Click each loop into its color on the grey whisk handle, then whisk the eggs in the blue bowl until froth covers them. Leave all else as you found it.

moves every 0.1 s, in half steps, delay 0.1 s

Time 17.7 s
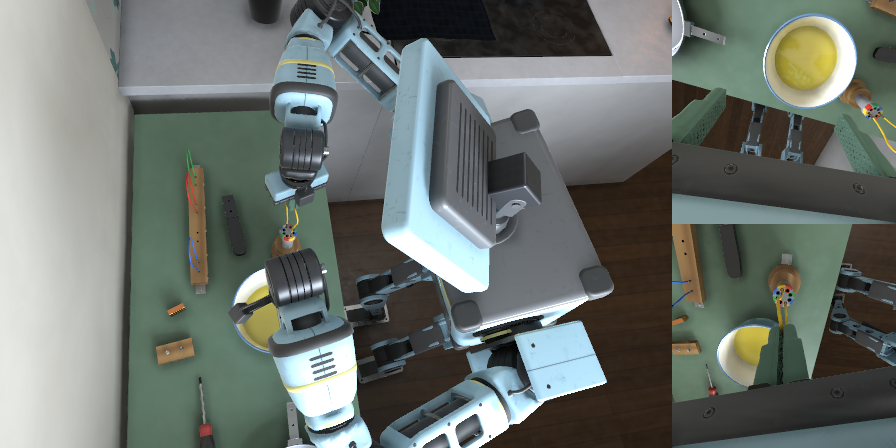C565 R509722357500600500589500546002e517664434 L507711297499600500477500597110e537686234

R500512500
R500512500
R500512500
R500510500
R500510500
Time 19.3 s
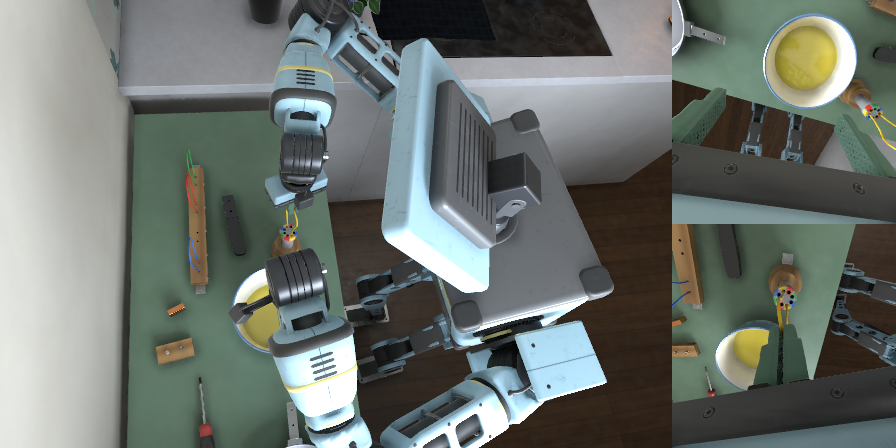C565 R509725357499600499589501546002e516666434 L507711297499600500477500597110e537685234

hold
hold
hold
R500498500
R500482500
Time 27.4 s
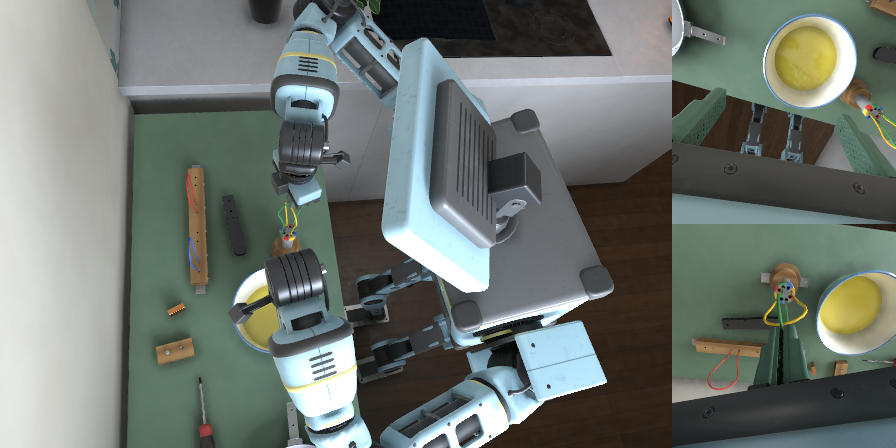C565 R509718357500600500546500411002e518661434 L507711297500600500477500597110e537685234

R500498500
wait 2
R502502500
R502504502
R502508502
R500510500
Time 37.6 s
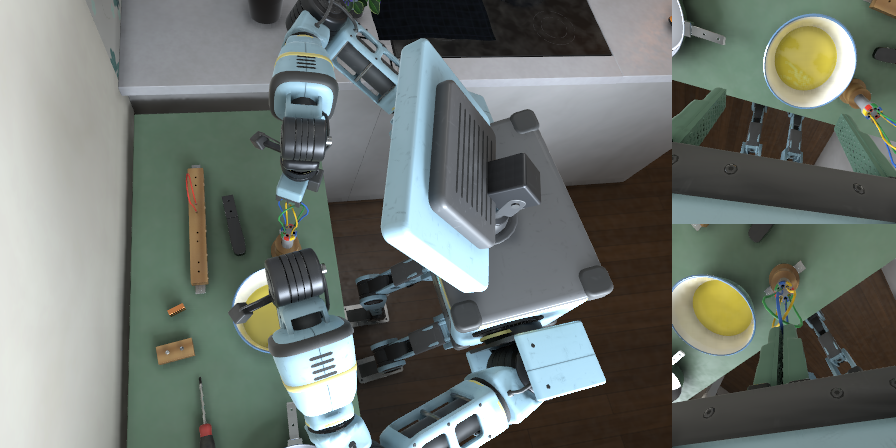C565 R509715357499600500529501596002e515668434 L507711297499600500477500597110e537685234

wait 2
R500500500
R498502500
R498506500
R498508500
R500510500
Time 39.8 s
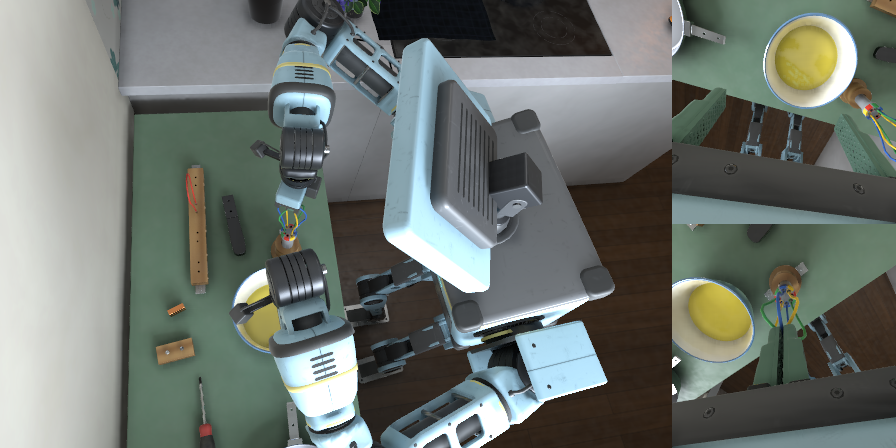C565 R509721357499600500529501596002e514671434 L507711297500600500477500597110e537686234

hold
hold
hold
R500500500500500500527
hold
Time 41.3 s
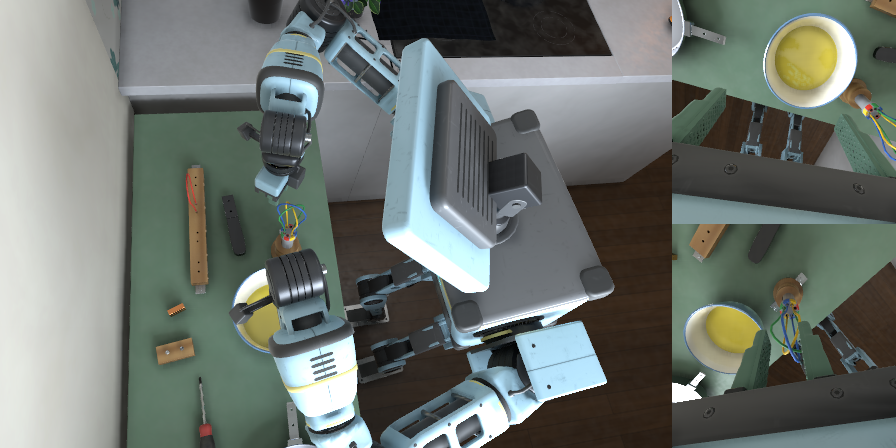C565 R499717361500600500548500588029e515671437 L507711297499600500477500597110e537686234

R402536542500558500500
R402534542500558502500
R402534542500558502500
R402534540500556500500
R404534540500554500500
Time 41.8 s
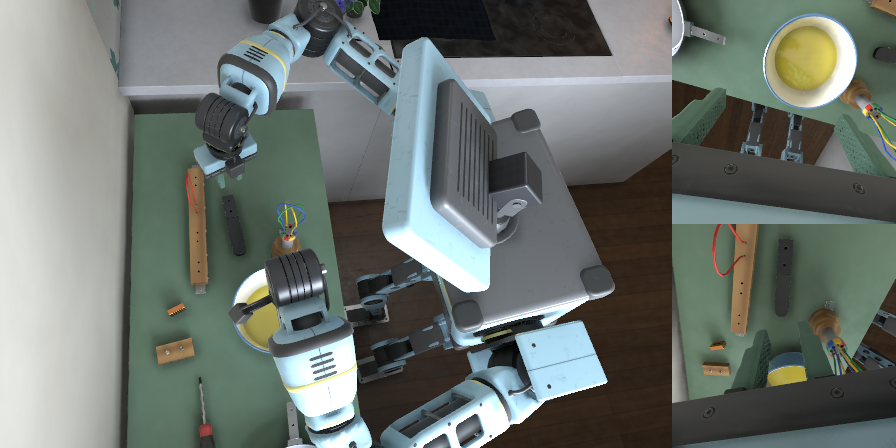C565 R472726373500600500586500551029e514677438 L507711297499600500477500597110e537685234

R415530534500548502500e485508478
R432526528500540502500
R451526520500526502500
R466526513
R481520506
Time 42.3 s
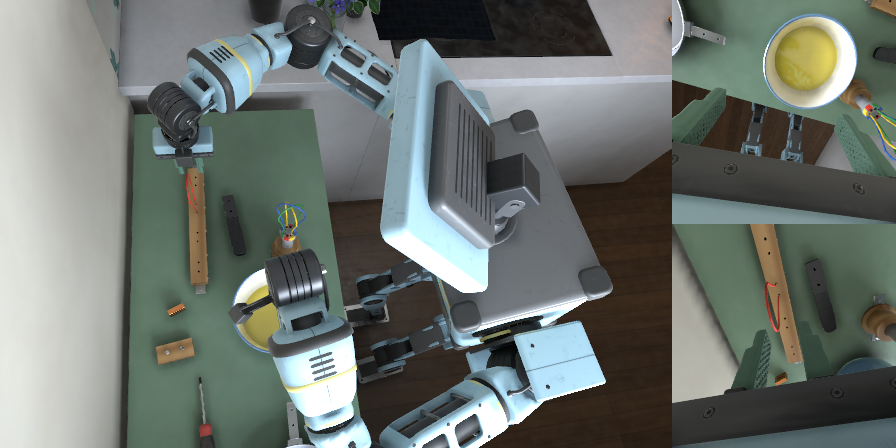C565 R452734382500600500599500513029e510680433 L507711297499600500477500597110e537686234

hold
hold
hold
hold
hold
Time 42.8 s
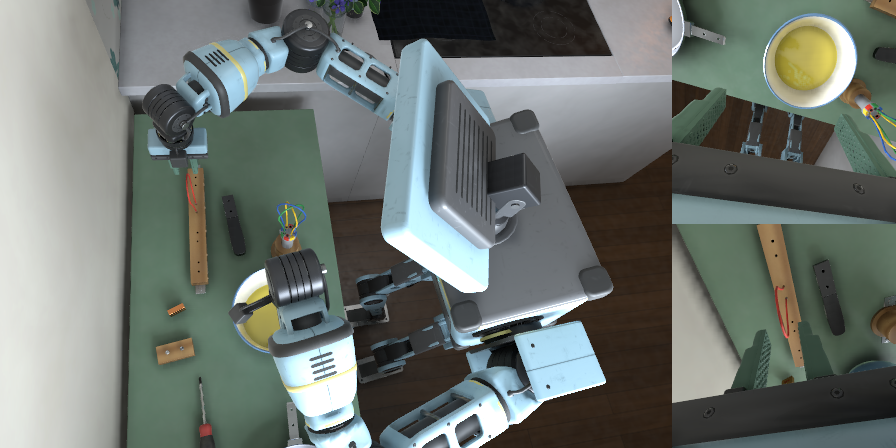C565 R450736383500600500599500513029e509681432 L507711297499600500477500597110e537686234

R500514500
R500528498
R502538498
R501538496
R500532498
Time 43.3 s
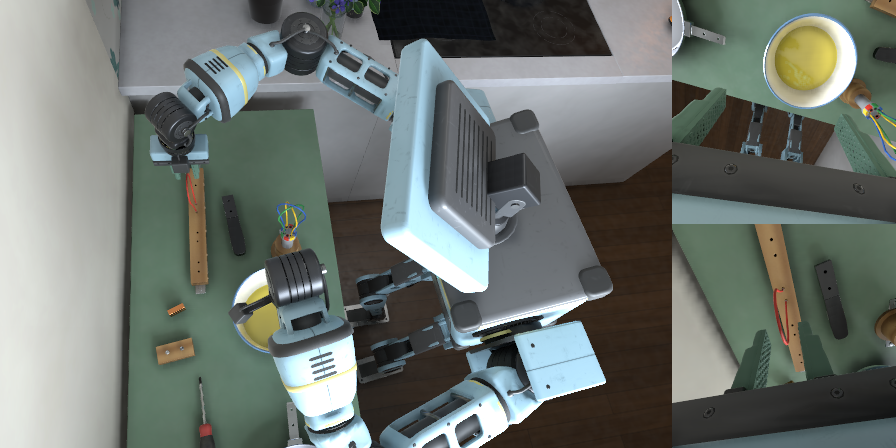C565 R450742382500600500599500513029e509683432 L507711297500600500477500597110e537686234

R500524498
hold
hold
R500500500500498500471
hold
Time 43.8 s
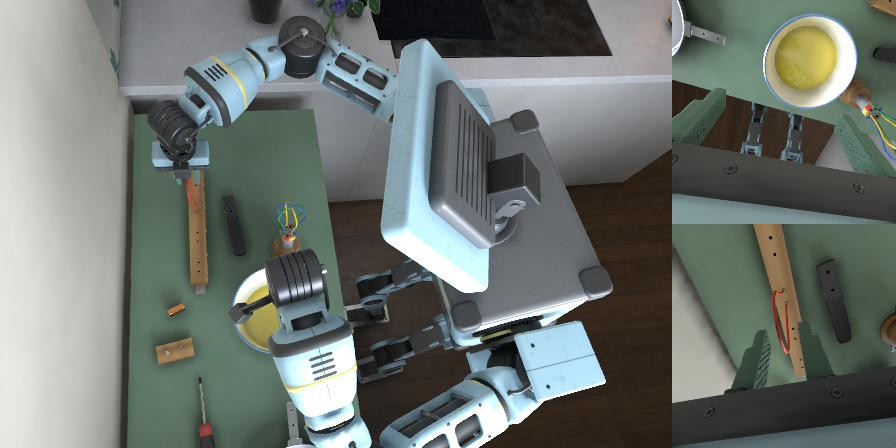C565 R450747382500600500599500513029e509686432 L507711297499600500477500597110e537686234

hold
hold
hold
hold
R502476500
R504448499500502500500
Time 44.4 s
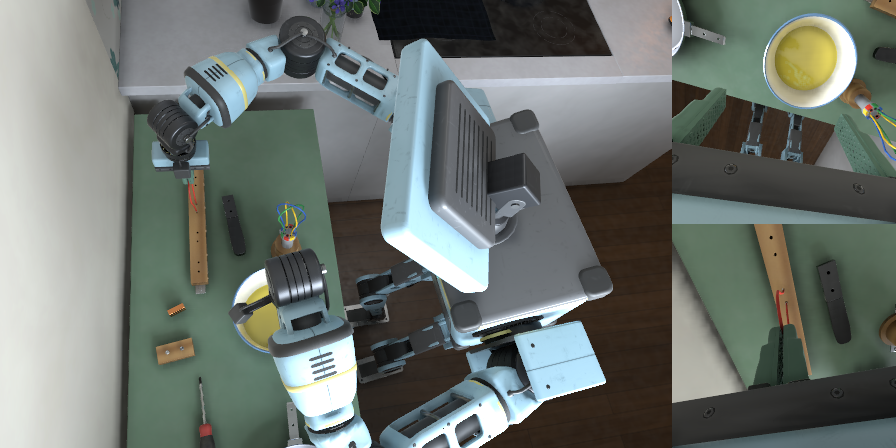C565 R450747382500600500599500514002e509686432 L507711297499600500477500597110e537686234

R513418495500508500500
R524400489500512500500e513454504
R536384485500516500500e517444505
R545374481500520500500e518442500
R555378479500522498500e518446498
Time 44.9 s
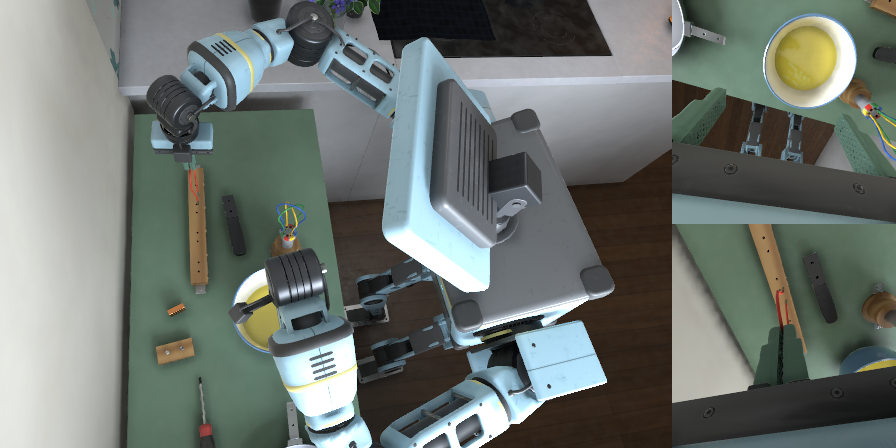C565 R453727380499600500600501507002e511675432 L507711297499600500477500597110e537685234

R562378473500522500500e522440496
R573390469500520498500
R585396465500516498500
R592406461500514500500
R596414460500514500500
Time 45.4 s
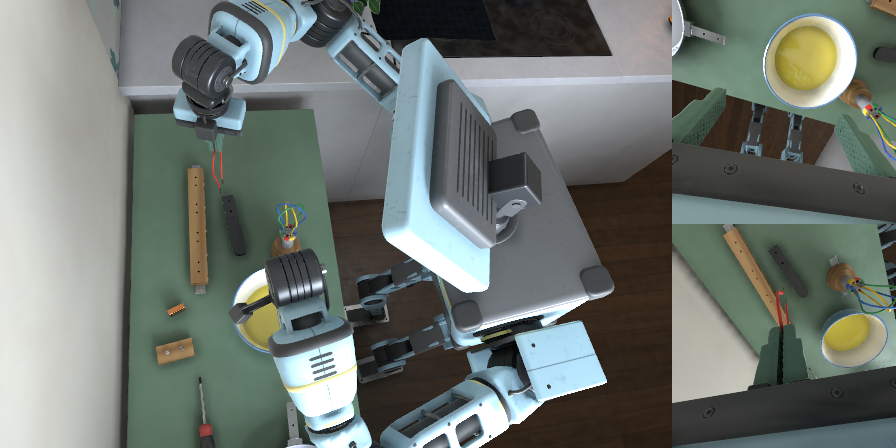C565 R470695373499600500599501488002e517661432 L507711297500600500477500597110e537686234

R598432460500514498500e524452489
R596452460500514498500e524456489
R592474461500512498500
R584492463500510498500
R563500471
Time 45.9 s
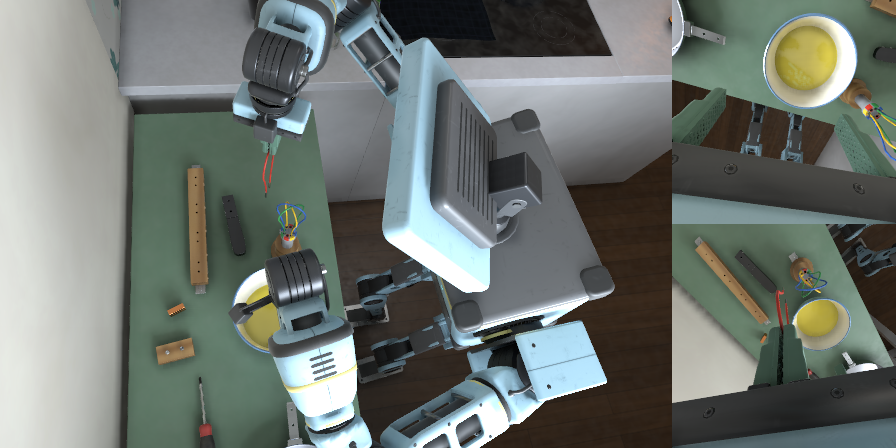C565 R498676362499600501596501474002e523649429 L507711297500600500477500597110e537686234

R541502481500504498500
R519502492
hold
hold
hold
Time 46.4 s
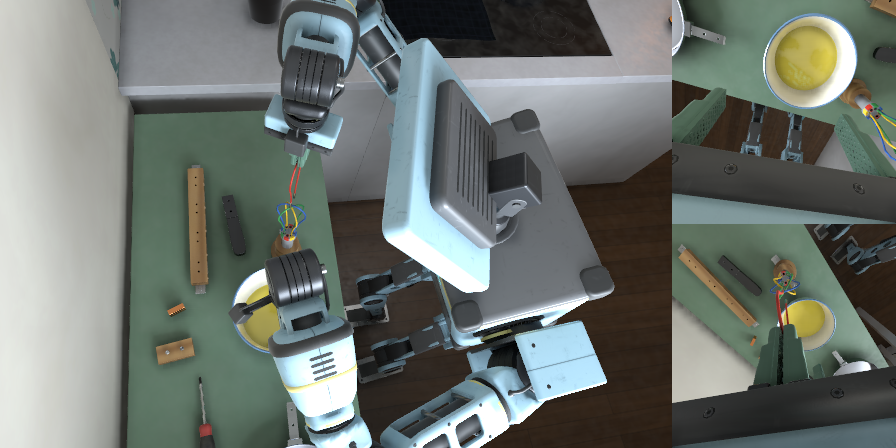C565 R509676357500600501595500470002e524647428 L507711297499600500477500597110e537686234

R502518500
R502540500
R500566502e494522520
R500582502e492526520
R500592500e487532517
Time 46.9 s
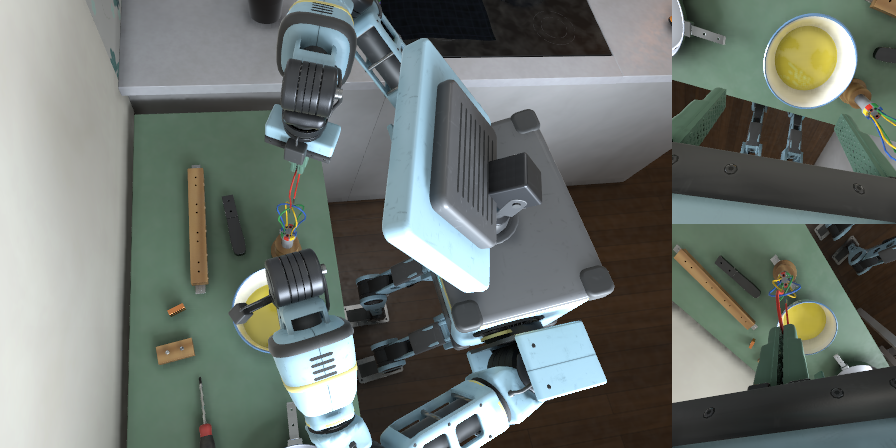C565 R509685357500600501595500470002e523650430 L507711297499600500477500597110e537686234

R500594500 L500500500
R500590500
R500580500
R502560500
R502536500
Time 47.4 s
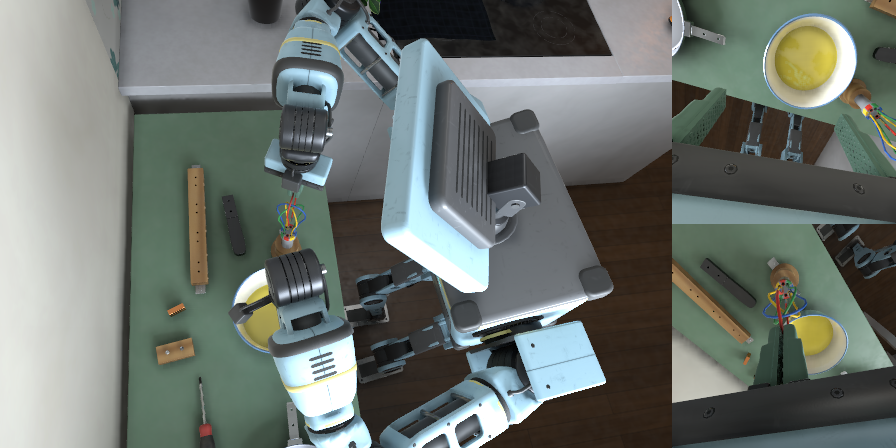C565 R509707358500600501596500470002e519659434 L507711297499600500477500597110e537686234

R500516500
hold
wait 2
R500500500
R500504500
R498508500
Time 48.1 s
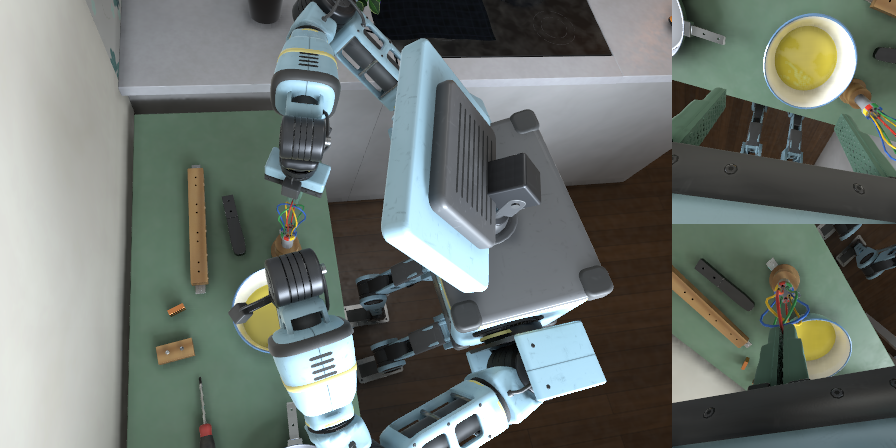C565 R509714357500600500595500470002e518661434 L507711297499600500477500597110e537686234

R498510500e502496502
R500510500e502496502
R502510500
R500512500
R500510500
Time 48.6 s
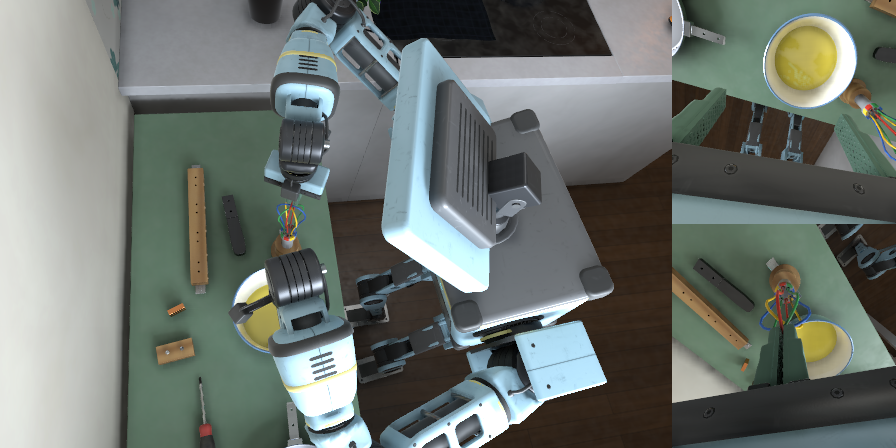C565 R509716358500600500595500470002e518661434 L507711297499600500477500597110e537686234

R500510500
R500510500
R500510500
R500510500
R500510500
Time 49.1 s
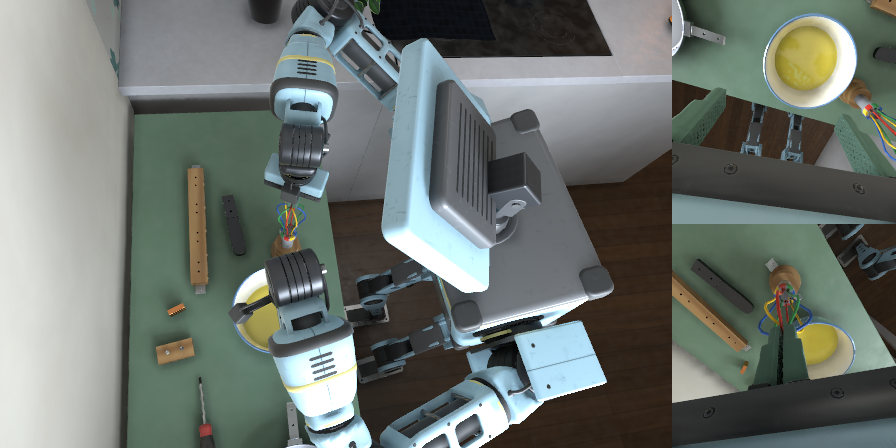C565 R509719358500600501595500470002e517663434 L507711297499600500477500597110e537686234

R500516500
R500520500500500500500
R500524502
R498500500500500500500
R498498500
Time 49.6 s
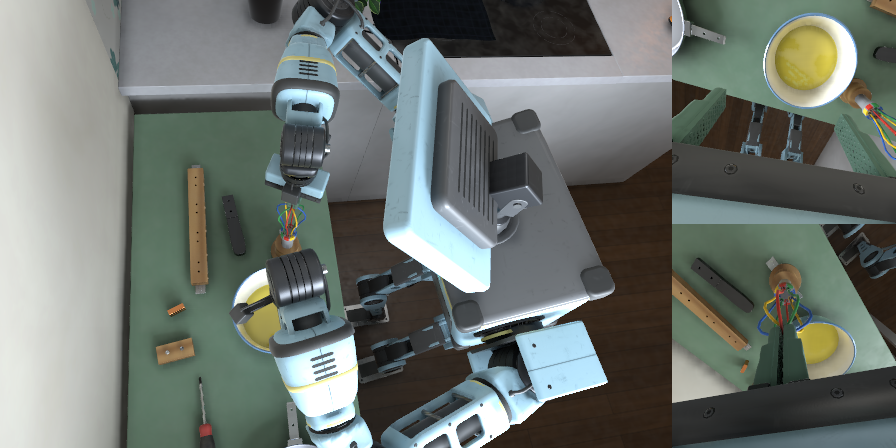C565 R509719357499600500595501470002e517663434 L508711297499600500477500597110e537686234

hold
hold
hold
hold
R500500500500500500527 L502502498
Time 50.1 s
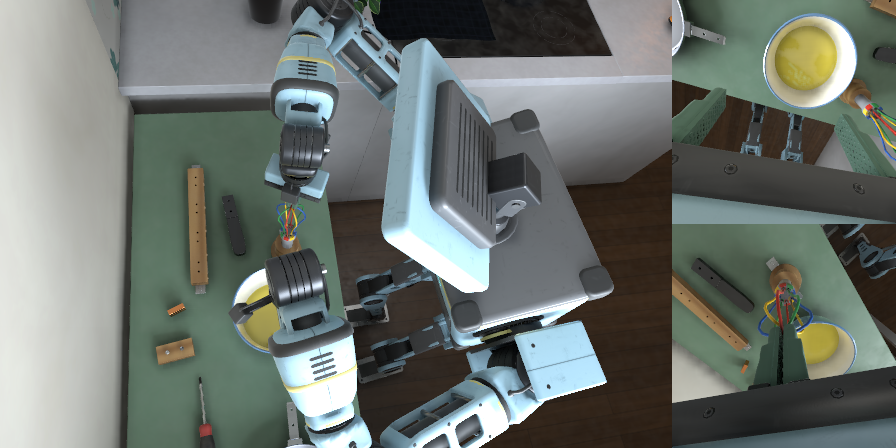C565 R509719357499600500595501470002e517663434 L507711297499600500477500597110e537686234

R500500502 L510498488506502501500e515494474
R500496502 L522494477513506504500e531486451
R500476502 L533490463518508507500e551480429
R499460504500498498540 L542490455522510506500e561494418
R493472516489488498540 L545488452524512505500e565512419
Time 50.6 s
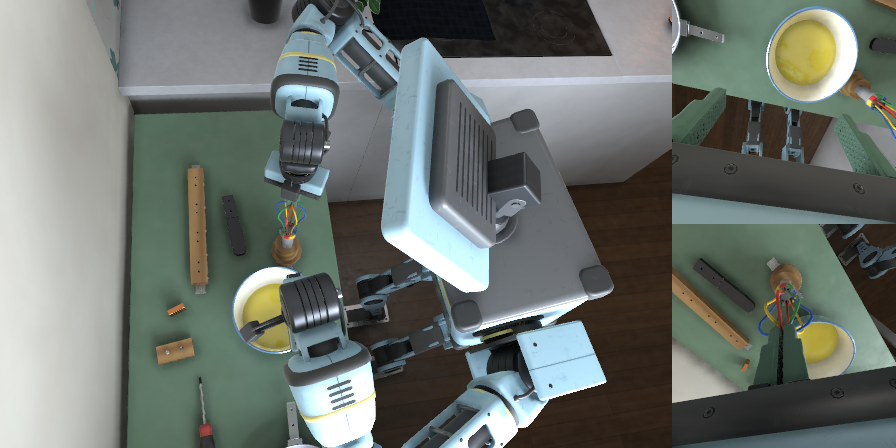C565 R509716358499600500596501470007e518662435 L513709291496599510482489598110e543683224

R487500527479476498540 L545490450524512505500e567526425
R480516543469464500531 L543486452524510505500
R478530551465458499500 L545488452526510505500
R476534554461454498500 L547486452526512507500
R480538553461454498500 L547486450524512505500
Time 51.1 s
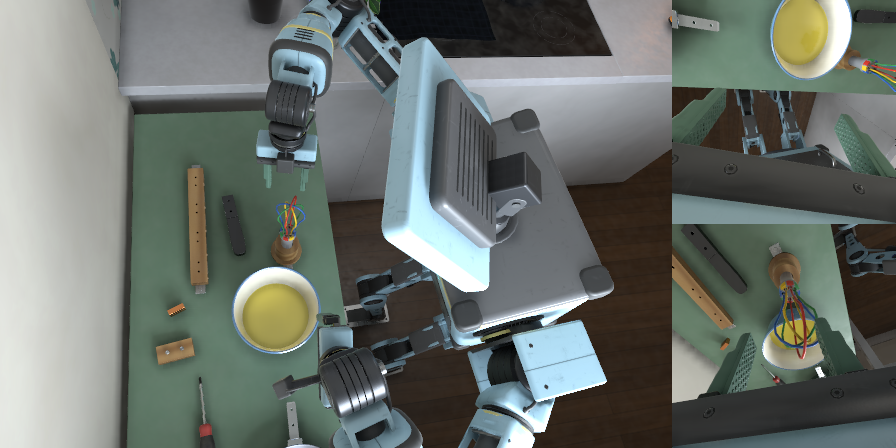C565 R504718368504597476600495499060e525674451 L525706278493594533493466594110e562689204

R483540548461454500500 L541488453521510504500
R484546542459456498500 L537490460519510504500
R486560533454468493500 L527492470515506503500
R489574527451482488500 L515496483509504502500
R493588518445492482500 L507498493
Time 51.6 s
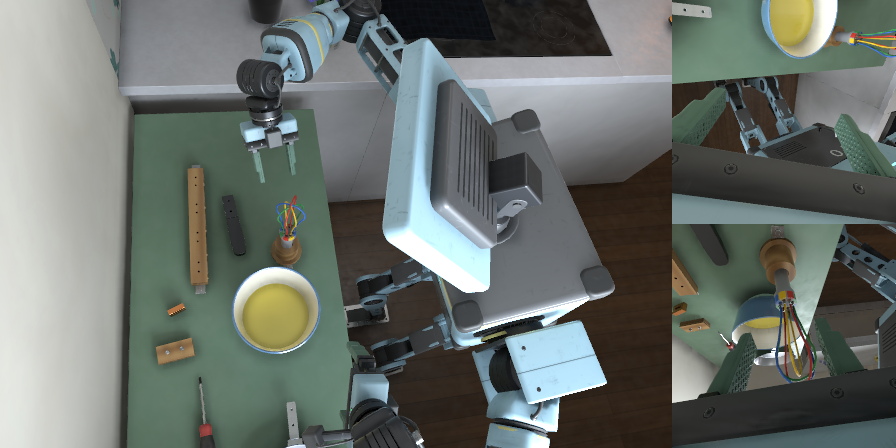C565 R500731379522579443593499535060e539691466 L535703268491586550502450587110e583695193

R496596509443496479500
R498600502445498479500
R500596498449500478500e472540481
R504580487456500482500e464540475
R509560476465500487500
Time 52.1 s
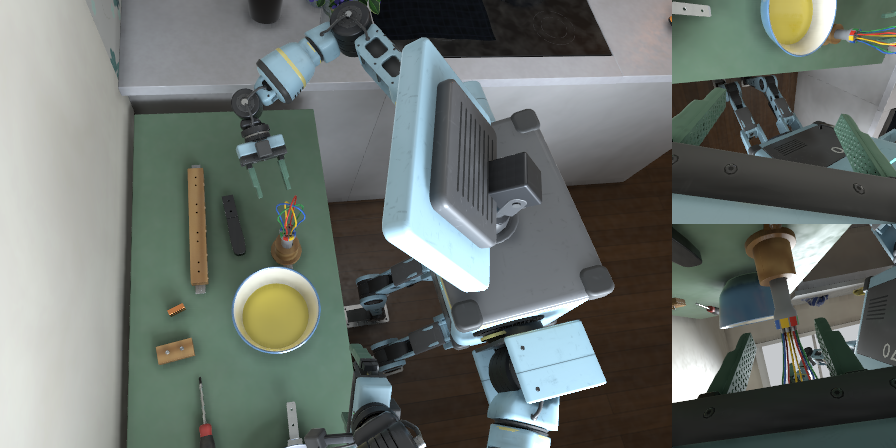C565 R499757381535537414593499538060e540703466 L535703267492586550503450586110e585695192

R520548455476500491500
R525536442485500495500
R522524447491500498500
R515514462493500497500
R508504480
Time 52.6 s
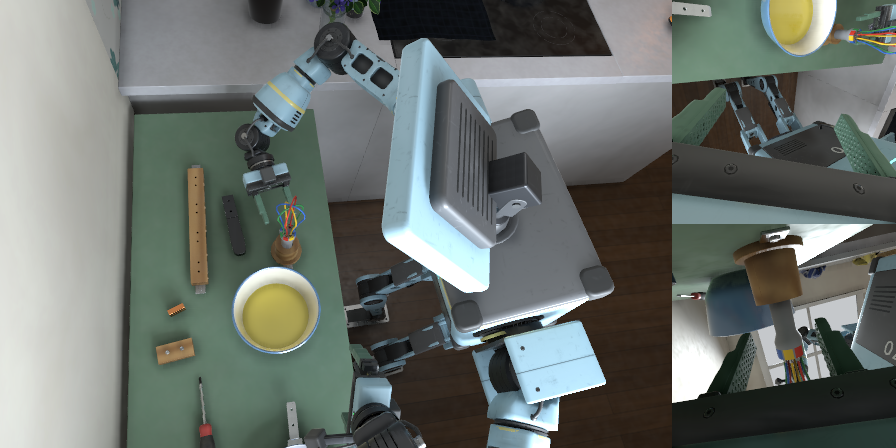C565 R504767369537518409593500538060e533712460 L535703267492586550503450587110e585695192

hold
hold
hold
R500500498
R505504485
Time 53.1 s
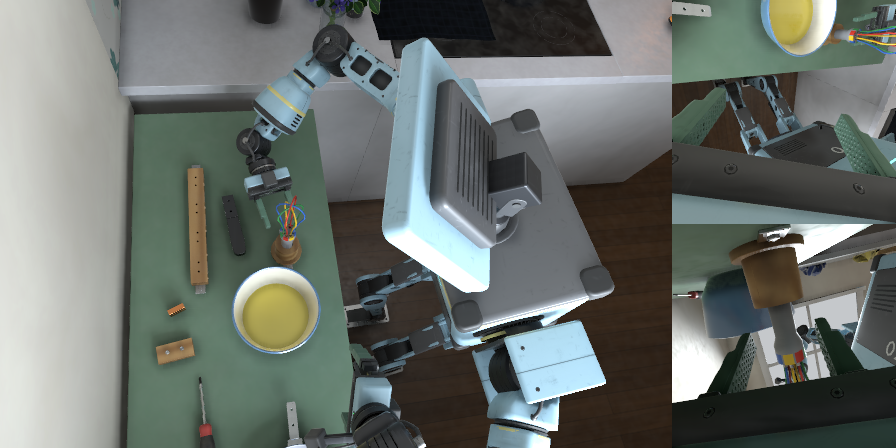C565 R505767367537517409593499538060e532714459 L535703267492586550503450586110e585695192

R511506471
R516506460e485504487
R519508451
R518508449
R519508453
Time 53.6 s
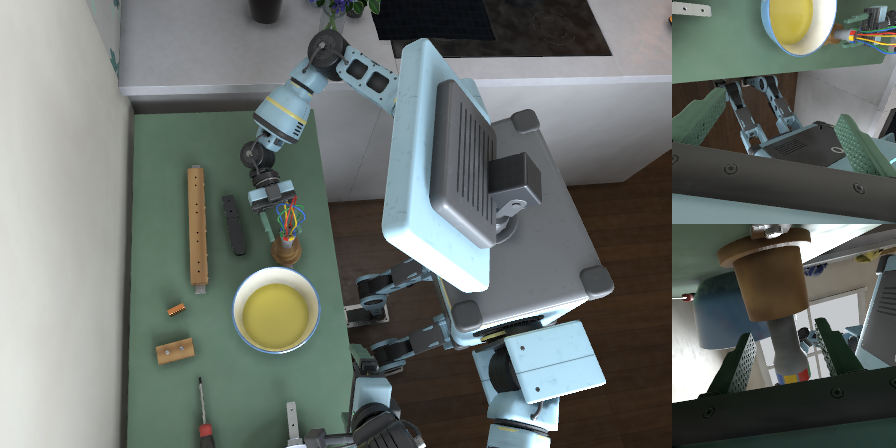C565 R508769359537517409593500538060e529715456 L535703267492586550503450587110e585695192

R513506465
R509504476
R504502487
hold
R500500500
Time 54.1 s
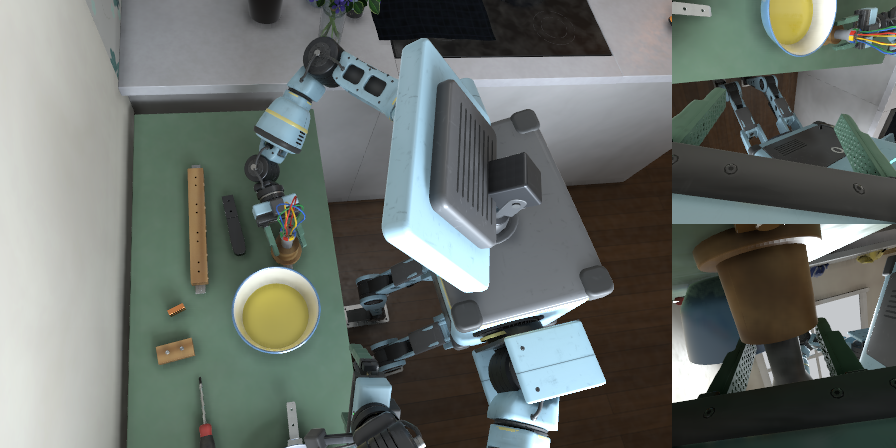C565 R511770350537517409593499538060e527718453 L535703267492586550503450587110e585695192

R500500500500500500460
R500500500500500500460
R500500500500500500460
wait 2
R500500500500500500460
R500500500500500500464
hold
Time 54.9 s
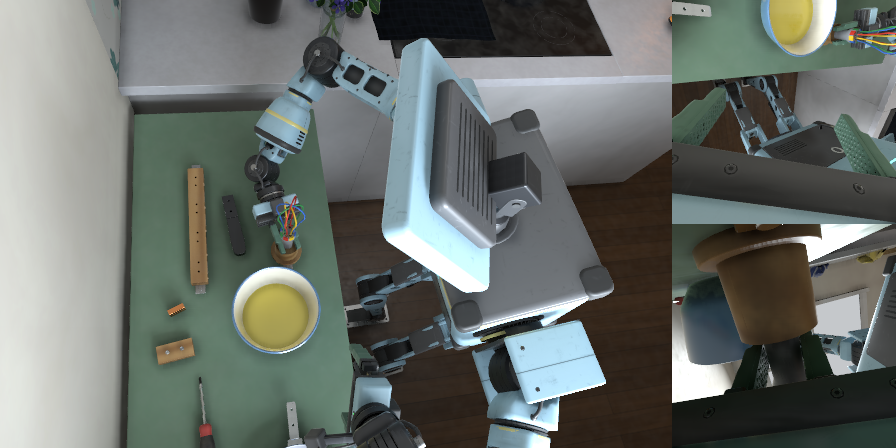C565 R511770350537517409593499538027e527718453 L535703267492586550503450587110e585695192

hold
hold
R500478500
R500454500
R500432500e508462519
R500422500500500498500e508460519
